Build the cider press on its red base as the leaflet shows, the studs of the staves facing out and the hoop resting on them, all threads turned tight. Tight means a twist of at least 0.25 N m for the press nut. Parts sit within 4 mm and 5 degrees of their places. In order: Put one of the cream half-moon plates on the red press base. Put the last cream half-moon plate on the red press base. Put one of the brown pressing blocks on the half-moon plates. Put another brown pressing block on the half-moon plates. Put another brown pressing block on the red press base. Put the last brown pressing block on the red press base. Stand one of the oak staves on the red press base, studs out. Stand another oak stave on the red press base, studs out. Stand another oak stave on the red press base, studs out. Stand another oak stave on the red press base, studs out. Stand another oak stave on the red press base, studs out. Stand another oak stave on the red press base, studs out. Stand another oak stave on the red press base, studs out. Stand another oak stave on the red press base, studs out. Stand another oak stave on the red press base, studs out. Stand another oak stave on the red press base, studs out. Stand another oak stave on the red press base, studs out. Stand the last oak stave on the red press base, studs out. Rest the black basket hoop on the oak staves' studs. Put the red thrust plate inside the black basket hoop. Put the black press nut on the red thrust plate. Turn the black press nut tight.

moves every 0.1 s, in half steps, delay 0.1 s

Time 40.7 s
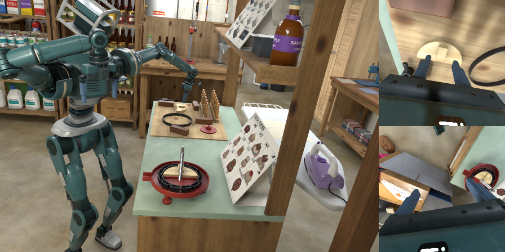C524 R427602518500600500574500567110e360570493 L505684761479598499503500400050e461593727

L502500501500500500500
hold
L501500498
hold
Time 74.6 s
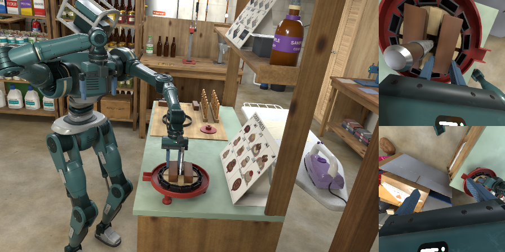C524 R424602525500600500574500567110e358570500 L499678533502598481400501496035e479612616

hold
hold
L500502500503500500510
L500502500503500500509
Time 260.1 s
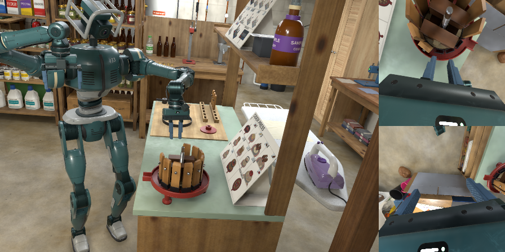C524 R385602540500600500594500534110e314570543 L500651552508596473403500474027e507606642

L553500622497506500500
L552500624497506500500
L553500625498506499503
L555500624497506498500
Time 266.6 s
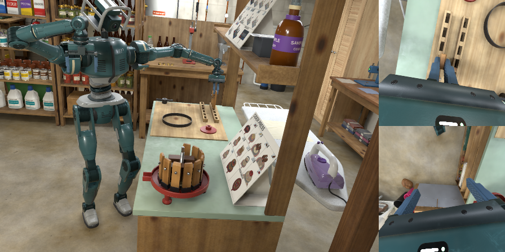C524 R383602604500600500594500534110e312570607 L561662761501590456400500497011e485602795

L468436426499504502500
L456464402499504502500
L451486388499504502500
L448498383499506502500
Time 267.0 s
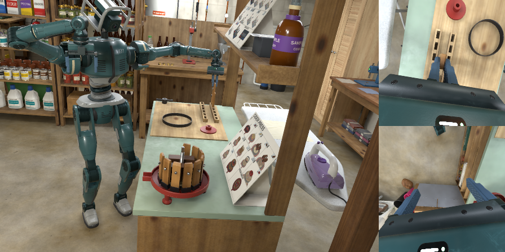C524 R383602604500600500594500534110e312570607 L554648747500590457400500499011e483601797

L447500380497506500500
L448500383498506499500e520506483
L446500382e532512471
L449500382499504502500
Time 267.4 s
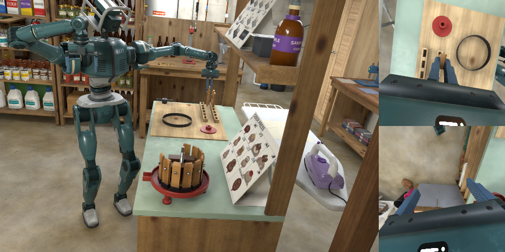C524 R383602604500600500594500534110e312570607 L543648722499590457400500503011e486600794

L448500383499506502500
L448500383499506502500
L448500383500504500500
L448500383500504500500
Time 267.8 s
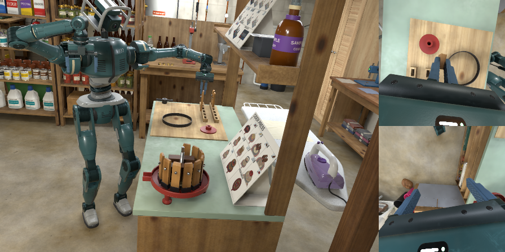C524 R383602604500600500594500534110e312570607 L533648696497590457400500506011e494602785

L447500385499506502500
L448500383499506502500
L449500384500504500500
L449500384500504500500
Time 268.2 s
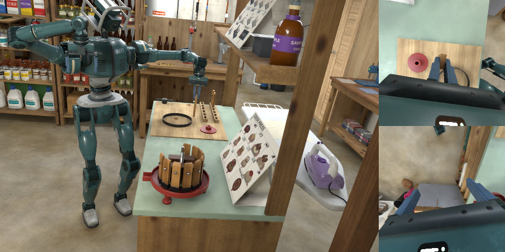C524 R383602604500600500594500534110e312570607 L521648671495590457400499510011e505605768

L449500384498504499500e527504395
L448500383498506499500e518502393
L448498383e510500390
L448500383499504502500e501500386
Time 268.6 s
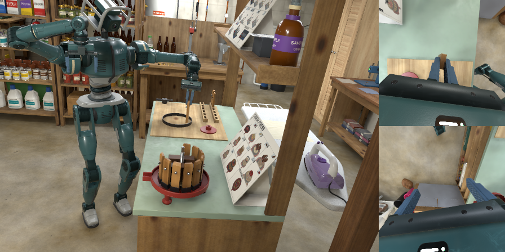C524 R383602604500600500594500534110e312570607 L511648646494590457401500513011e511606745

L449500384500504500500
L449500384500506500500
L449500384498506499500
L451500383498504499500
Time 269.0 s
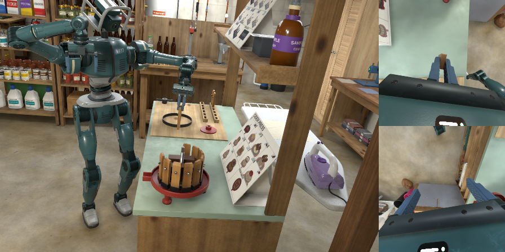C524 R383602604500600500594500534110e312570607 L500648621492590458401499517011e509606720

L449500384498504499500
L449500384498504499500
L455500391498504499500
L465500414
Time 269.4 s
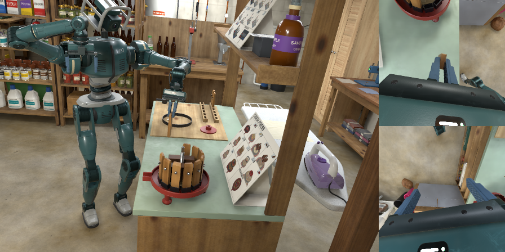C524 R383602604500600500594501534110e312570607 L489648596491590458402500520011e499606695

L476500442498502499500
L489500472
hold
L503500500499500502500
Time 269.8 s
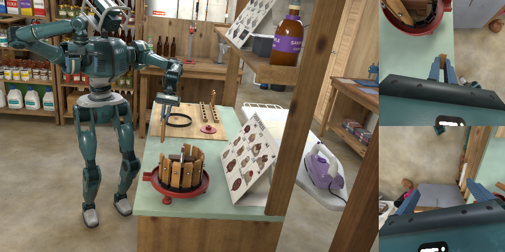C524 R383602604500600500594500534110e312570607 L482648583491590458402500522011e488605682

hold
hold
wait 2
L501500498
hold
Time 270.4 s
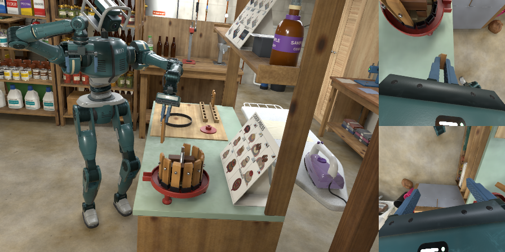C524 R383602604500600500594500534110e312570607 L483648583490590457402500522011e488605682

L501498498
hold
hold
hold
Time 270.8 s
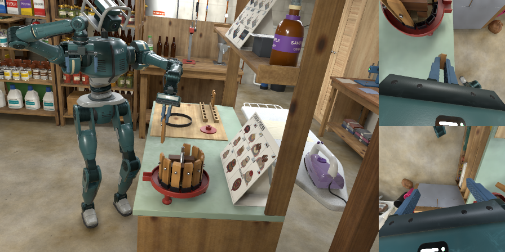C524 R383602604500600500594500534110e312570607 L483648582490590457402500522011e488605681

B503498500
B512492500
B524484500
B535477500
B543472501
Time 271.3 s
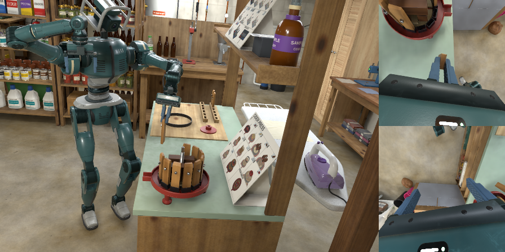C524 R383601599500600499594501534110e312570601 L483647577490590457402500522011e488605676

B547469501
B547468501
B544471500
B537475500
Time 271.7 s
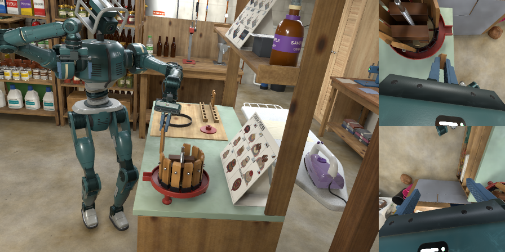C524 R384602575500600500594500534110e313570578 L484648554490590457402500522011e489605653

B527482500
B515490501
hold
hold
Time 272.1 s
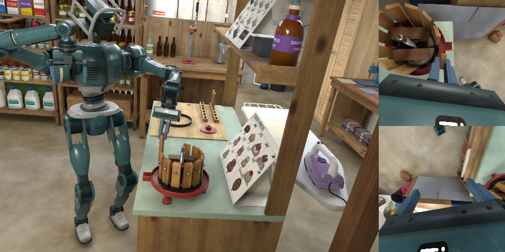C524 R384602560500600500594500534110e313570563 L484648538490590458402500522011e489605638

hold
hold
hold
hold
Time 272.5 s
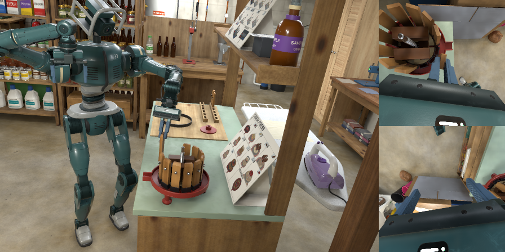C524 R384602561500600500594500534110e313570563 L484647539490590457402500522011e489605638

hold
L500500483
L502502467
L501512458
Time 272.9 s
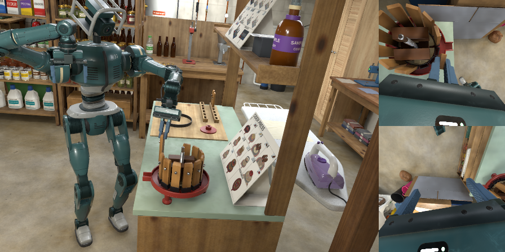C524 R384602561500600500594500534110e313570563 L485648538490590457402500522011e488605637

L502522464
L501530478498500499500
L502530491
L503520500
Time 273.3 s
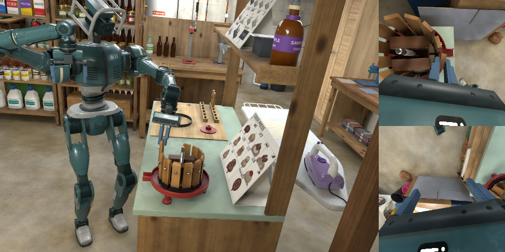C524 R384602561500600500594500534110e313570563 L485652531490590457402499522011e478606629

hold
hold
hold
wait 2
L499498502
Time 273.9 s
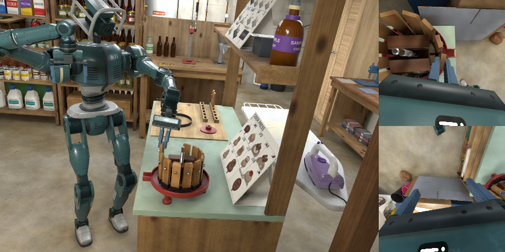C524 R384602561500600500594500534110e313570563 L485654531490590457402500522011e478607629

hold
hold
hold
L503502500
L505504496501500498500
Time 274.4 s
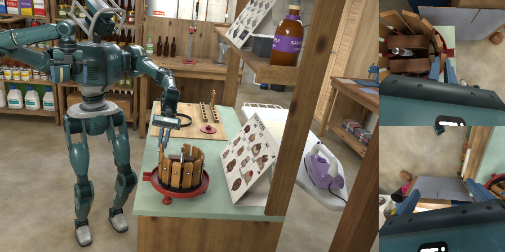C524 R384602561500600500594500534110e313570563 L485654531490590457402500522011e478607629

L505508496
L502508497
L501510498
L501510498
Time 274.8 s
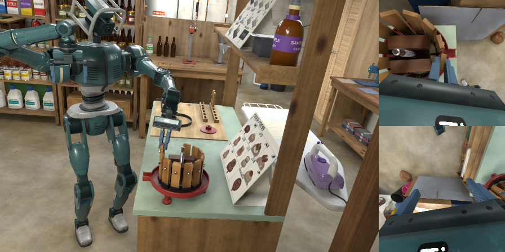C524 R384602561500600500594500534110e313570563 L486655531491590457402500522011e476608628

L500510500
L500510500
L502512501
L500512500
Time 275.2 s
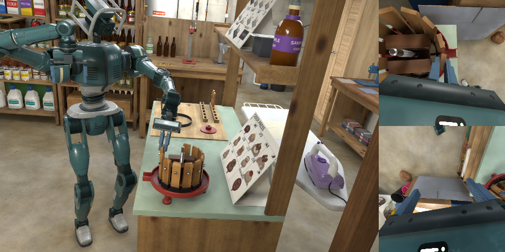C524 R384602561500600500594500534110e313570563 L486658530491590457402500522011e476609628

L500510500
L500510500
L500510500
L500510500
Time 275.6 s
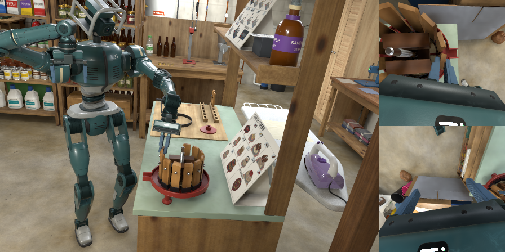C524 R384602561500600500594500534110e313570563 L486660530491590457402500522011e475610628

L500508500
L500506500
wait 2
L500500500
hold
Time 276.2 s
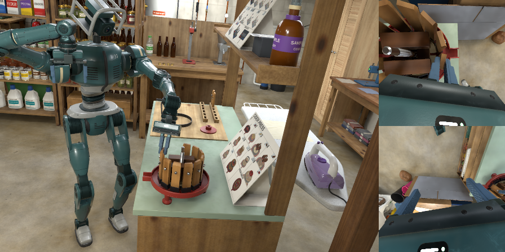C524 R384602561500600500594500534110e313570563 L486661530491590457402500522011e475610628

hold
hold
L500502500500500500513
hold
hold
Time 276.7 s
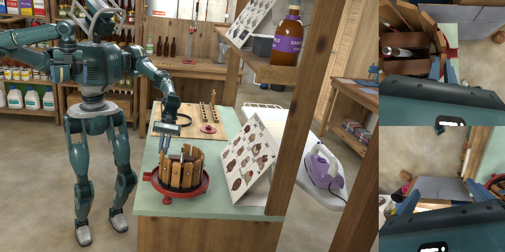C524 R384602561500600500594500534110e313570563 L486661530491590457402500522012e475610628

hold
L500492500
L500472500
L502452504
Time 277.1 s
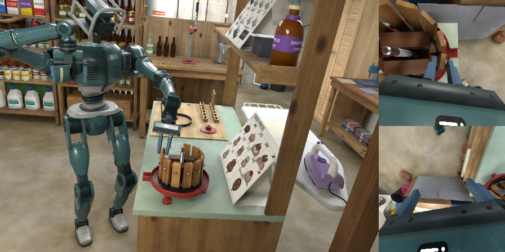C524 R384602561500600500594500534110e313570563 L486661530491590457402500522024e475610628

L505452516502494501500
L512464534503486500500
L521482556503478500500
L526496572502472501500
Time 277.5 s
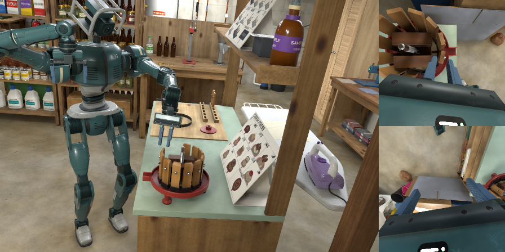C524 R384602561500600500594500534110e313570563 L487652534493590458401501517024e482606632

L529502587502466501500
L535502606504458501500
L541500621504452501503
L544500628505450504500
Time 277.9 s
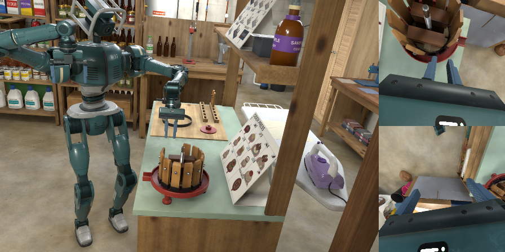C524 R384602561500600500594500534110e313570563 L494651552504591458400501492024e499605651

L544502631505448504500
L544502631506448502500
L544502631506448502500
L544500631505448504500
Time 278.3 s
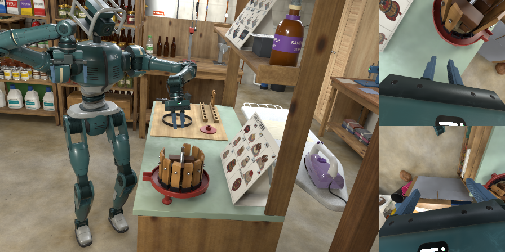C524 R384602561500600500594500534110e313570563 L503651580518592464410500455027e510604674

L544500631503448502500
L544500631503448502500
L544500631505448504500
L543502632505448504500
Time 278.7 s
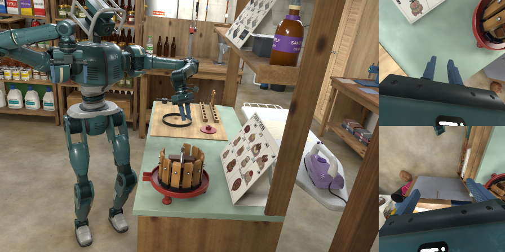C524 R384602561500600500594500534110e313570563 L512651608528592474433500425027e512604696

L543502632505448504503
L543500632503448502500
L543500632503446502500
L542500634502448504500
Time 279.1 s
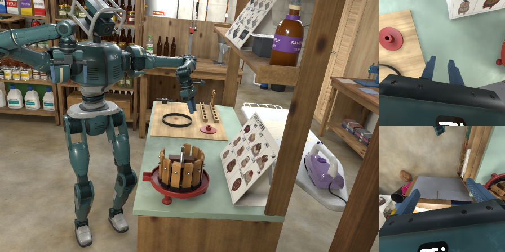C524 R384602561500600500594500534110e313570563 L521651636534593488466500406030e508604718

L541500631502448504500
L541500631502448504500
L540500630500448503500e448500579
L539500632500448503500e445502574
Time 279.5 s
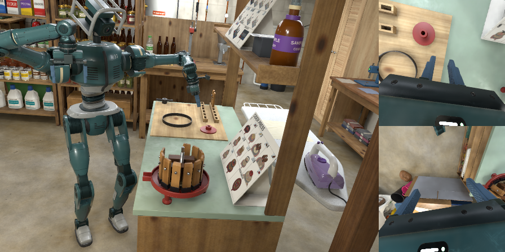C524 R384602561500600500594500534110e313570563 L529651664533594501504500400030e498603738

L539500632500448503503e445502564
L537500630500448503500e446500552
L537500630500448503500e451502546
L538500629500448503500e457502538
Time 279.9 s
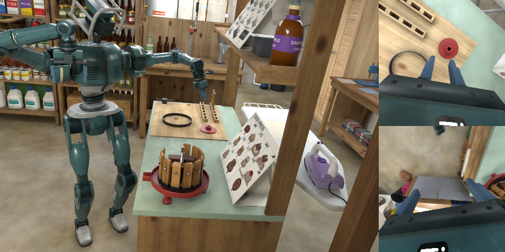C524 R384602561500600500594500534110e313570563 L537651692528595513542500409033e485603752

L538500629499450502500e461504528
L537498628499450502500e468502523
L537498628499448502500e476502515
L538498629499448502500e484500511
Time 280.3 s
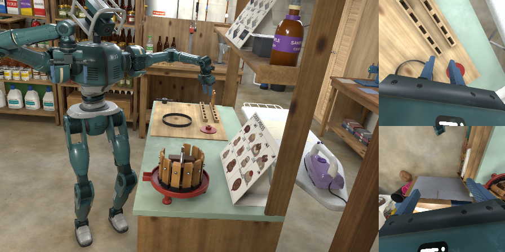C524 R384602561500600500594500534110e313570563 L545651720520596521572500431033e477604758

L538500629499448502503e495500504
L537500628498450499500e504498498
L538498626498450499500e516498489
L539498627498450499500e529498482
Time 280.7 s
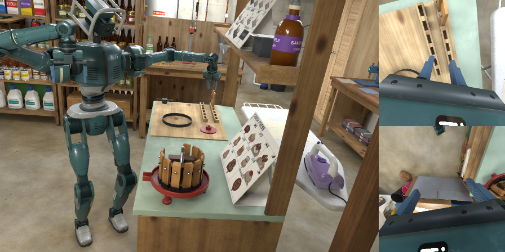C524 R384602561500600500594500534110e313570563 L552651747510597524593500463036e475604759

L537504618498452499500e542498471
L530522593500462500500
L523538565500474500500
L514550535501486498500
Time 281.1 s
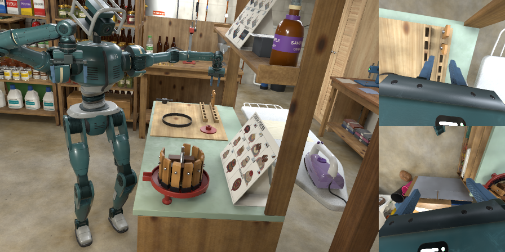C524 R384602561500600500594500534110e313570563 L559653772500597524600500497036e483604754

L506548512
L503528502
L503508500501500498500
hold
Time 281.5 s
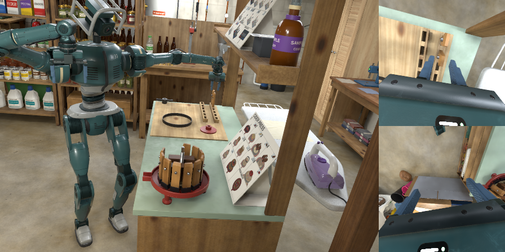C524 R384602561500600500594500534110e313570563 L560662777499597524600500503036e486605751

hold
hold
hold
L500500497
hold
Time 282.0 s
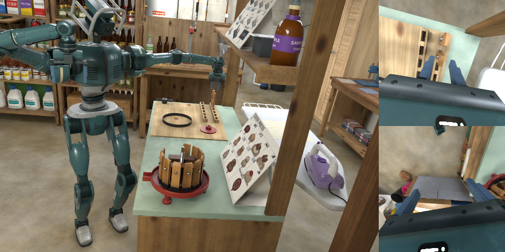C524 R384602561500600500594500534110e313570563 L561662777500597524600499504036e486605751

L501500498
hold
hold
L500524497499500502500
L499548494
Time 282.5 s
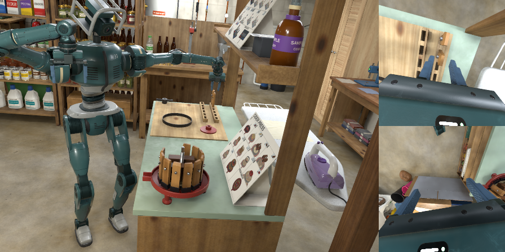C524 R384602561500600500594500534110e313570563 L561662776500597524600499504036e486605751

L499556494
L501548496500500500464
L501528498
L500508500
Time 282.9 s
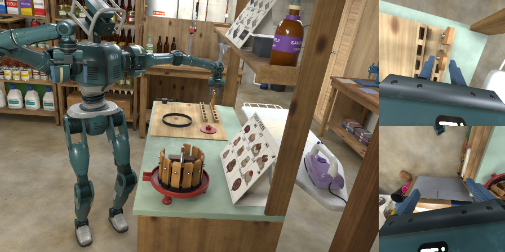C524 R384602561500600500594500534110e313570563 L561672775499597524600500504034e488606750

hold
hold
hold
L500496500
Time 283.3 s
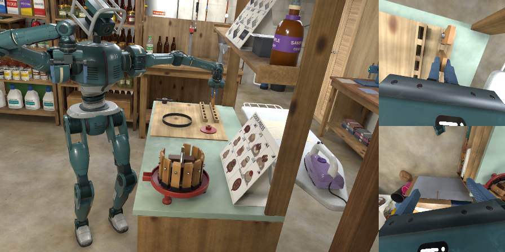C524 R384602561500600500594500534110e313570563 L561674775499597524600500504011e488606750

L500472500
L501442498e494494508
L497412490e488490513
L491398476500502500500e484488518
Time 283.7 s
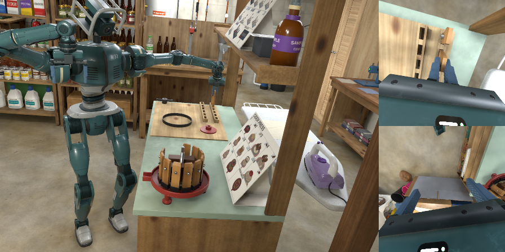C524 R384602561500600500594500534110e313570563 L561668775499597524600500504011e487606751

L481412448500506500500e476488525
L470438420499510502500e472496524
L463468397500512503500
L456488382499512502500
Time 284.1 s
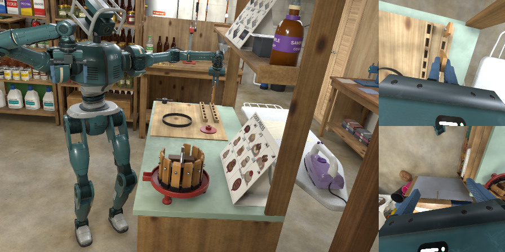C524 R384602561500600500594500534110e313570563 L557650765500597524600500499011e482604755

L454498375499514502500
L454502375499514502500e496506499
L454502375499514502500e508502496
L455500374499514502500e516490489
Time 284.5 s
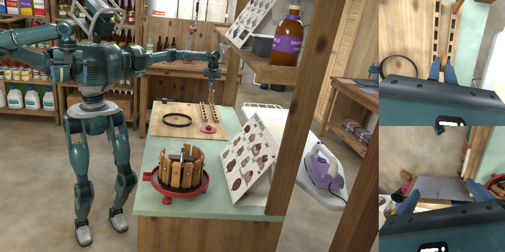C524 R384602561500600500594500534110e313570563 L548648740503597525599500490011e478604758

L452500374498514503500
L451502373498514503500
L452504374499514502500
L454502375499514502500
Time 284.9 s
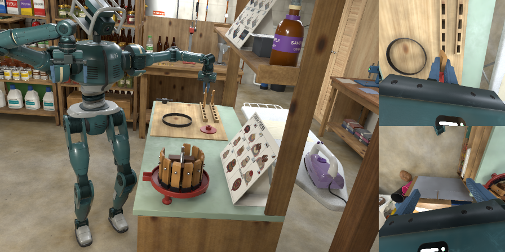C524 R384602561500600500594500534110e313570563 L539648714505597524598500479011e483602754

L454500375499514502500e554506445
L454500375499514502500
L454500375499514502500
L454500378499512502500
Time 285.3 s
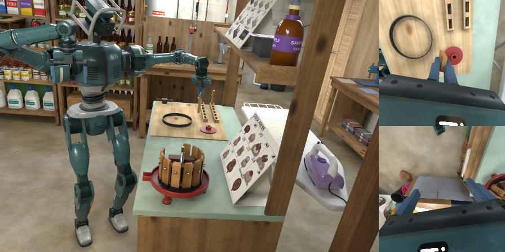C524 R384602561500600500594500534110e313570563 L529648687507597523595500469011e494603743

L454502378499512502500
L454502378500514500500
Re500500500 L456500379500514500500e543496392
L456500379499514502500
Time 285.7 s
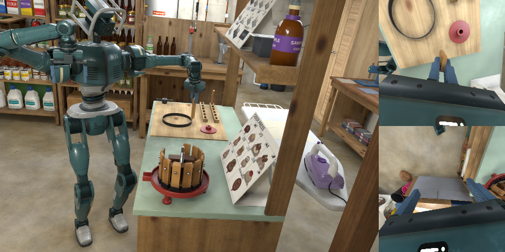C524 R384602561500600500594500534110e313570563 L520648661509597522592500460011e506603724

L457498378497514500500
L456500379500514500500
L454500378500514500500e504484378
L454500378497514500500e493466380
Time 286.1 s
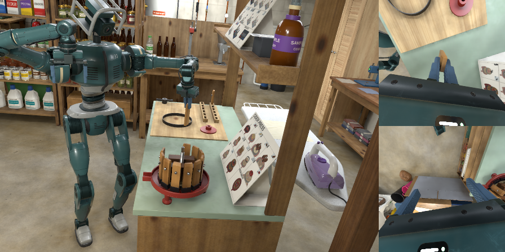C524 R384602561500600500594501534110e313570563 L511648635511597522587501451011e512603698

L454498378497514500500e483472382
L456500379498514499500e472472381
L457500378498514499500e460474380
L457500378498514499500
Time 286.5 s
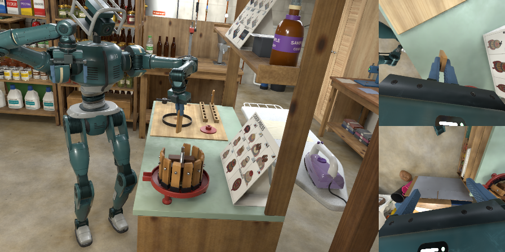C524 R384601561500600500594500534110e313570563 L501648609513597520582501442011e509597672

L457500380497514500500
L461500386497514500500
L469500409498510499500
L478500436498506499500
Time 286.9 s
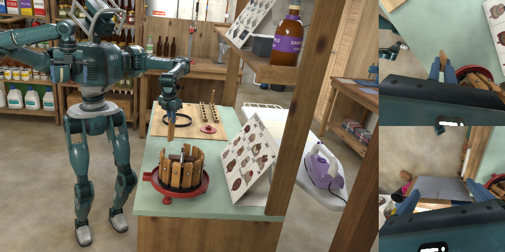C524 R384602561500600500594500534110e314570563 L492648583515597518576501435011e497595648

L491500468
hold
L503500500500502500500
hold
